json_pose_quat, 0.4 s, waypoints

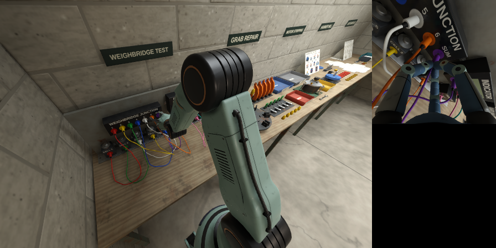R 616 -7 1059, 90 -4 -44, 18 -88 44, 2, tips 0 -10 147, 6 3 145, -8 7 147. Base. Camera 40 167 1567, 62 -38 -69, -52 -85 0
{"arm": {"position": [0.616, -0.007, 1.059], "rotation": [0.147, 0.824, 0.199, 0.510], "gripper": 0.002, "thumb": [0.000, -0.010, 0.147], "index": [0.006, 0.003, 0.145], "middle": [-0.008, 0.007, 0.147]}, "base": [0.000, 0.000, 0.000]}

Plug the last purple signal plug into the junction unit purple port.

{"arm": {"position": [0.621, -0.007, 1.059], "gripper": 0.000, "thumb": [0.000, -0.006, 0.145], "index": [0.005, 0.003, 0.144], "middle": [-0.004, 0.002, 0.145]}}
